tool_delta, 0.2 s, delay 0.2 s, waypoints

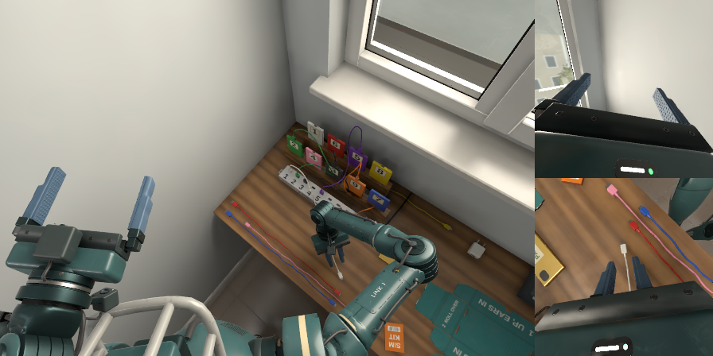R 64 1086 186, 18 83 -54, -95 -1 -32, 30. L -273 339 167, 6 11 99, -97 -21 9, 110. Base. Camera 1142, -14 90 42, 99 15 0

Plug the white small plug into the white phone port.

R509501547501500500501 L500500500 B500500500
